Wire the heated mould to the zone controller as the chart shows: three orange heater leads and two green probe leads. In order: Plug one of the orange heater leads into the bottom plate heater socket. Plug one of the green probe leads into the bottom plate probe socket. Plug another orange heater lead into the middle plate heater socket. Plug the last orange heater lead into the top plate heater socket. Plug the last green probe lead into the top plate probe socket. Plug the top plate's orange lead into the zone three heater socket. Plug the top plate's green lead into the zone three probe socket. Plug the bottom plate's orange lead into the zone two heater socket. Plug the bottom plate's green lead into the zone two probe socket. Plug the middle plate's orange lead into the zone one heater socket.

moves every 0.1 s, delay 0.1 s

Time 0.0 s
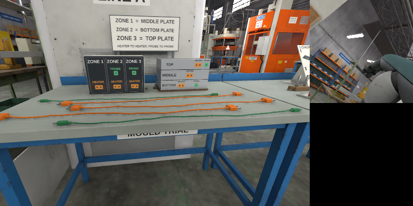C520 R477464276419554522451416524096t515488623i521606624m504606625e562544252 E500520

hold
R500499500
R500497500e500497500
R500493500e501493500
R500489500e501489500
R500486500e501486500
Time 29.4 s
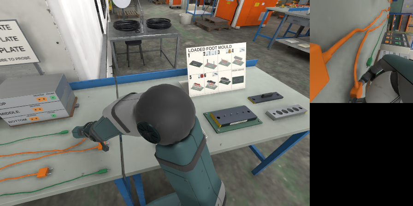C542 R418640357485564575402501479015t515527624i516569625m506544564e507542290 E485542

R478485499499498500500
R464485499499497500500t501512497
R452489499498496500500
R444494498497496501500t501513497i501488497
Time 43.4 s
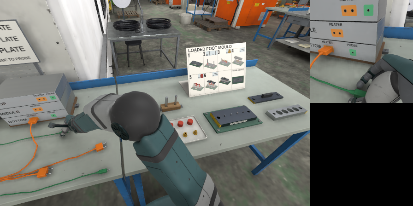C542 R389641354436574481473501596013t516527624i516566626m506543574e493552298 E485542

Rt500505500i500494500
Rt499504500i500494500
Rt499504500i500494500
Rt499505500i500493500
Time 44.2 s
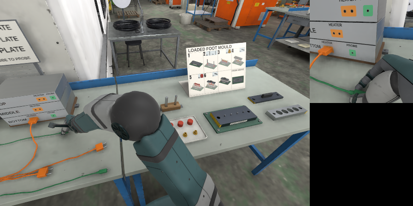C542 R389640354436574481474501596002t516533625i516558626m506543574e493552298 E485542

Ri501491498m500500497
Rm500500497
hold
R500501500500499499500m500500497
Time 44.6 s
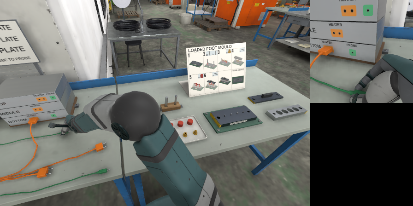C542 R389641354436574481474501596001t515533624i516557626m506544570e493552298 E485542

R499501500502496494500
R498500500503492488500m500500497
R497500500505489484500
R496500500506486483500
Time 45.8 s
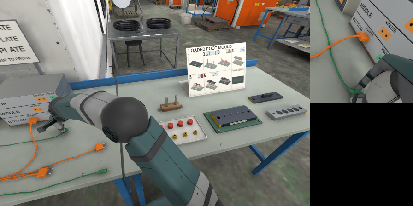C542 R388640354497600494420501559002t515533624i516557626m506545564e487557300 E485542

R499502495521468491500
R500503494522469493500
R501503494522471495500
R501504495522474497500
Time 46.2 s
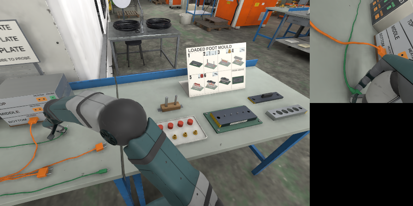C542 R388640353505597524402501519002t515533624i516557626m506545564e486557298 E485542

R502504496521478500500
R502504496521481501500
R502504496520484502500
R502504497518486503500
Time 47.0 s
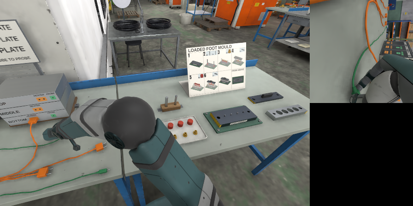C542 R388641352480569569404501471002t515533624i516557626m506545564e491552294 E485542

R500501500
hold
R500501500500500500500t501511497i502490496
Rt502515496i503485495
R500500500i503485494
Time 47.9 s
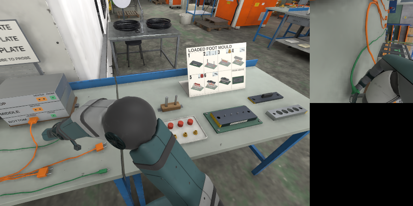C542 R388638352478567571405502469002t516534625i516557626m507545563e491551293 E485542

R485484505495500493500t500507498i501492498
R477490507491501488500t500508498m500500501
R474495508490502486500t501508498
R475498508490502486500t502510497i502490496
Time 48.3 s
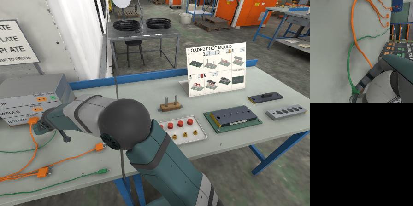C542 R381633354487575565405510470002t515534625i516557626m507545564e489554295 E485542

R476500507490502486500t502511497i502489496
R478501506491502486500t501513496i502488496m500500499
R486501504494501491500t501514496i502487496
Rt501515495i502485495
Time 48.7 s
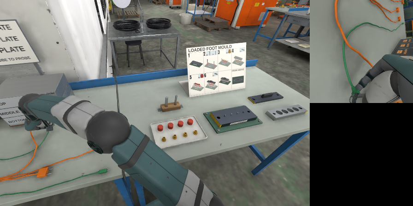C542 R373634357505584555408525470002t515534625i516557626m507545564e476568300 E485542

Rt502513496i502487495
Rt502509498i502491497
Rt501507498i501492497
Rt501508498m500500501
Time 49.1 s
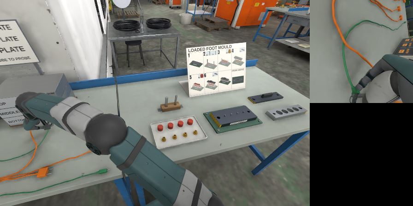C542 R372634357506584554408526470002t515534625i516557626m507545563e473572301 E485542

R500499500
R499499504500500499500m500500501
R498499509500500498500
R498499512499500497500
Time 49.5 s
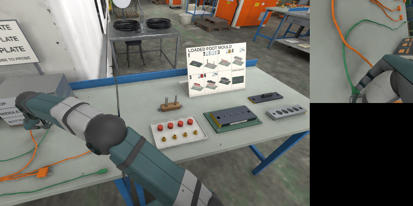C542 R372633358506584554408526470002t515533625i516557626m507545564e473572302 E485542

R498499511
R498499511500501499500
R499500510
R497502509
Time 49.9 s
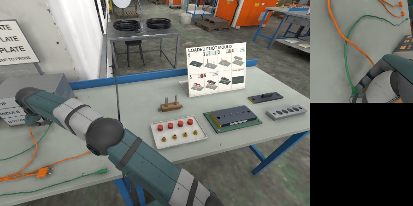C542 R371633362509584553409529470002t515533625i516557626m507545564e470579305 E485542

R496502508500501500500
R497501507
R499499505
R500497503
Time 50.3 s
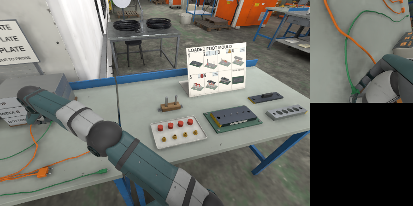C542 R370634365510584553409529471002t516533625i516557626m507545564e468585307 E485542

R500499502t501510497
Rt501511497i502490497
Rt501513496i502488496m500500499
Rt501516495i503485495
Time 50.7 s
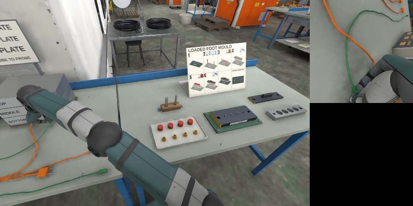C542 R370633366510584553409529471002t516534625i516557626m507545564e468586307 E485542

R500500503t502523491i504477490
R500501504t502525490i504475489
R500501505500501500500
R500500506
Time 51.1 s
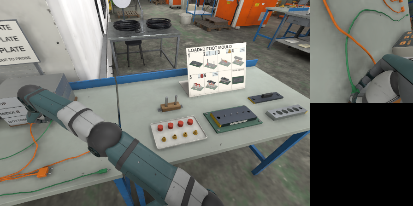C542 R370633366510584553409529471001t517535624i516557626m507545563e467587308 E485542

R500500506m500500499
R501501506
R502501506
R502501507500501500500
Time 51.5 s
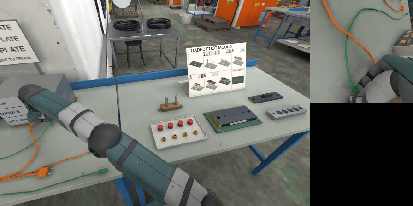C542 R370633368510584553409529472001t517535624i516557626m507545563e467590309 E485542

hold
hold
hold
R501500501
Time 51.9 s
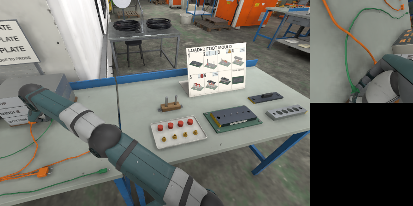C542 R370633368511584553408529472001t517535624i517557626m507545563e466591309 E485542

R500500498500499500500
R500500498
Rt502521492i504477490
Rt501514495i502484494
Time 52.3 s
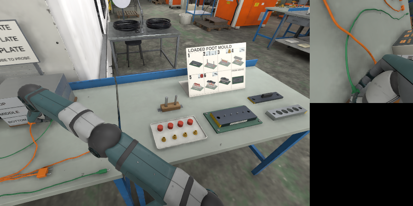C542 R370633367510584553409529472001t516535624i516557626m507545563e467590309 E485542

Rt501511496i502487495
Rt501509498i502490497
Rt500504499i500497499
R500500501t501500500i500501500
Rt500498500i499503500
R500498500t500496500i499505500
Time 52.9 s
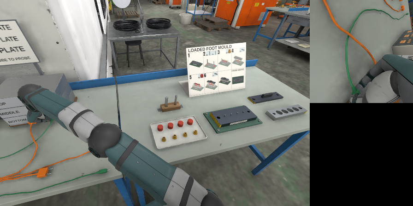C542 R370633367510584553409529472003t515533625i516558626m507545563e467590309 E485542

R499489494t500484499i499518499m500499505
R498479487500499501500t500484499i500517499m500499504
R500472477498502503500t500490499m500499508
R503471470495508506500t500497500i500504500
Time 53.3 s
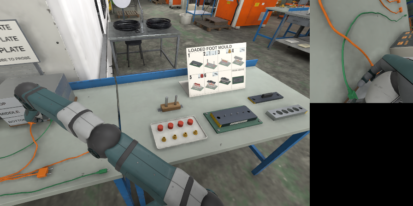C542 R369629365510584553409529471023t515520624i515573626m507544566e467588307 E485542

R508481466491516511500m500500506
R513495466487523514500
R518503465484526516500i500499500
R520506466483527517500
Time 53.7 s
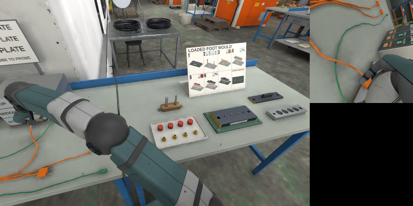C542 R372622352507591541402513488028t515517624i515577626m507543573e476567299 E485542

R521508467482527518500
R521509467480526518500
R522508468479525518500
R523508469479524518500
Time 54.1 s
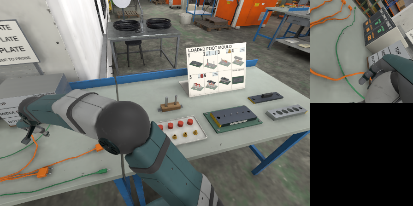C542 R380625338493598516404489526027t515517624i515576626m507543574e490551291 E485542

R525509470478523519500
R525510471477522519500
R526509471476521519500
R526510472475520519500
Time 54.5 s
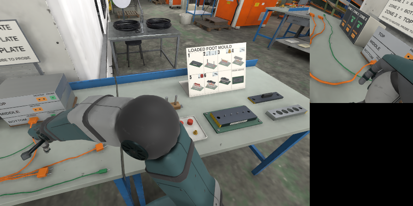C542 R389628325468594492423479560027t515517624i515576626m507543574e502543285 E485542

R527510472474519519500
R527511473474518519500
R527511473473516519500
R524510476475514517500
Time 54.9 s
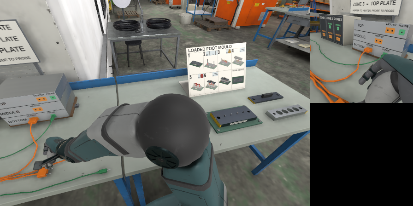C542 R399631313439575474448487585027t515517624i515576626m507543574e510539281 E485542

R515506485483508511500
R506502494493503504500
hold
hold
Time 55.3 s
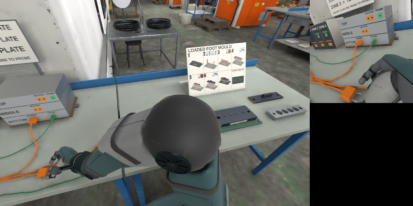C542 R405633306424556467461502592027t515517624i515576626m507543574e512539279 E485542

R499503500t500497500i500503500
R499506500500500500500
R499510501t500498500
R499512501
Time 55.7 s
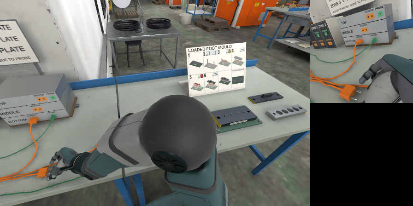C542 R405635306424556467461502592031t515515624i515578626m507543574e510539279 E485542

R499512501
R499511500
R500509500
R499507500
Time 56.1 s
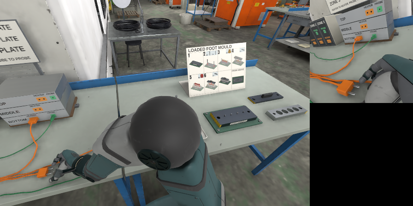C542 R405640306424556467461502592031t515515624i515579626m507543574e506541281 E485542

R492504502
R485502503
R481501502500499500500
R480501501
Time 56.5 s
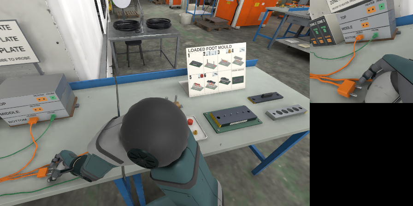C542 R400641307424556467461502592031t515515624i515578626m507543574e503542282 E485542

R482501499500499500500
R485501499500499500500
R491501499
hold
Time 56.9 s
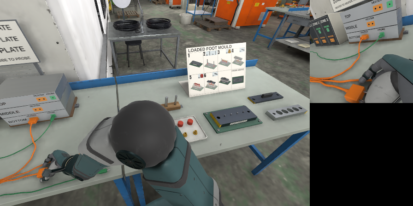C542 R394641307425556465459501591031t515515624i515578626m507543574e498544283 E485542

hold
hold
Rt500506500i500495500
hold
Ri500495500
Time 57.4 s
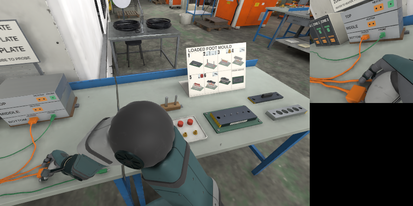C542 R393641307424556465459501591027t515518624i516577626m507543574e498545283 E485542

Rt500504500i500495500
Rt500504500i500495500
Ri499494500
Rt499504500i499494500
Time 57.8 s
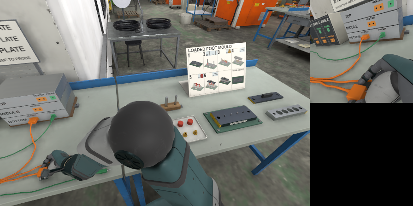C542 R393641307424556465459501591020t516523624i516571626m507543574e498545283 E485542

Rt499504500i499494500
Rt500499500i500497499
Rt500503499i500494498
Rt501507499i501492498m500500497
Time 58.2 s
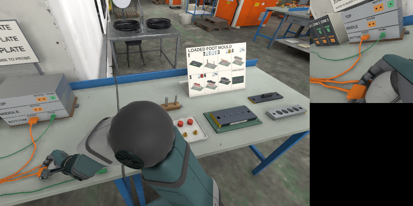C542 R393641307424556465459501591017t515523625i515569626m507543574e498545283 E485542

hold
Rt500507499m500500497
Rm500500497
Rm500500497
hold
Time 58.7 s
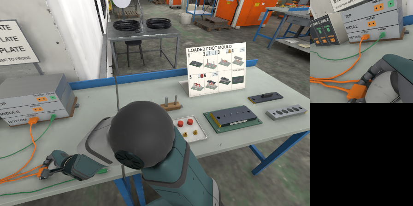C542 R393641307425556465459502591016t516524625i516568626m507544569e498545283 E485542

Rm500500497
R500497500
R500491501
R499484502t500506499i500494499m500501498
R499478504t501504499i500496499m500501500
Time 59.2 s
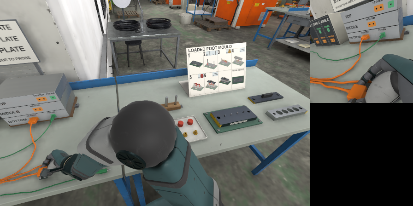C542 R394640307425556465459502591016t515524625i516568626m507544566e499544283 E485542

R497479511500502500500m500500501
R495484523500504500500m500500502
R493491530500505500500t500504499
R492496531500505500500
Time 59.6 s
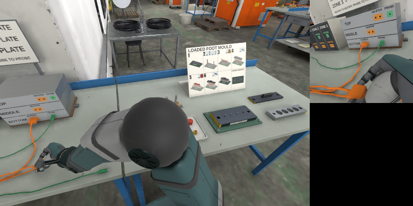C542 R392632312424556467462502592017t515524624i515568625m507544566e503542282 E485542

R493503531500505500500
R493509533500505500500
R495515528500504500500
R497517517
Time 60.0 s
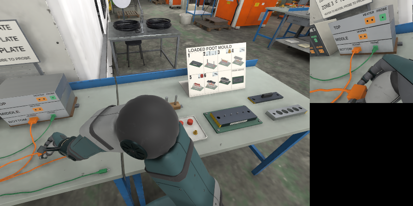C542 R389633324422556473468502595017t515524624i515568625m507544567e499545287 E485542

R499516508
R500516505500501500500
R500512504501500497500
R499504502503497492500
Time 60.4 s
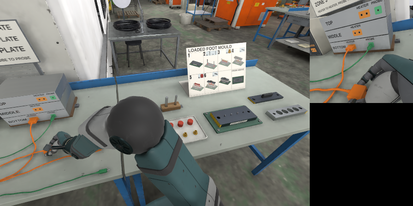C542 R387640329421556475470502596017t515524624i515568625m507544567e494548290 E485542

R499499501505494487500
R498498501506493484500
R498498501506491483500
R497498500507489483500
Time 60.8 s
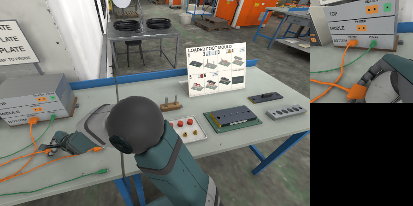C542 R387641330433569473464501593017t515524624i516567625m507544567e495548290 E485542

R497499500509487482500
R496499500510485482500
R496499499511482482500
R496499498513479483500
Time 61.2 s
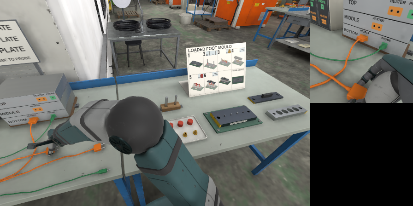C542 R387640330458586473448501586017t515524624i515567625m507544567e494548290 E485542

R495500498514476483500t499505499m500499501
R495500497516473484500
R496500497518471486500t500505499
R497500496519468488500
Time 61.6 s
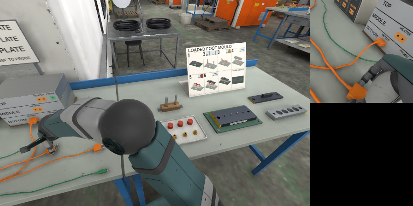C542 R387640330488598483423502564016t515524624i515567625m507544568e490551291 E485542

R497500495520468490500
R498501495521467493500
R500502495522468495500
R501502494522470497500
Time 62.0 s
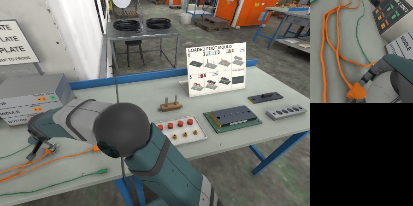C542 R386640329504599510403501524016t515524624i515568625m507543568e488552290 E485542

R501502495522473499500i501495499
R502503495521476502500t500505499i501494499m500501499
R502503496521479503500t499506499
R503503496520482504500t499507499i501493499m500501498
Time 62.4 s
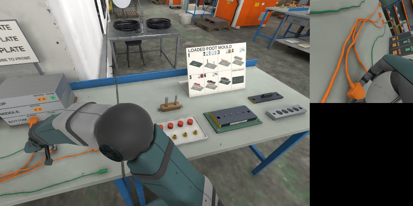C542 R386640329495591541401501485016t515524624i515568625m507544568e490550288 E485542

R502503497519485505500
R503503498517487506500m500500498
R503503498516489506500
R503503498515491506500
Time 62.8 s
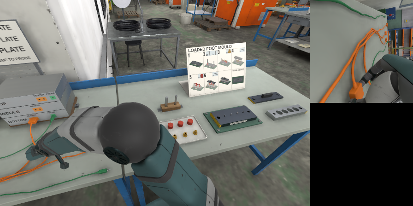C542 R387641329477576560407501463016t515525624i515568626m507545565e493548286 E485542

R502502498511494505500
R501501499506497503500
hold
hold
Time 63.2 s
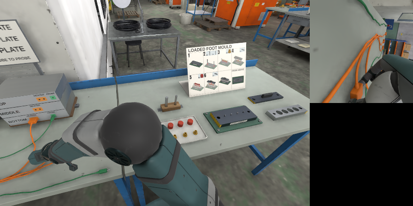C542 R387641328466564569411502455016t515525624i515568626m507544565e493548285 E485542

Rt500507498i502491498
R500499500t500510498i502489498
R498492502t500512497i502487497m500500499
R496483504t501515497i502484496
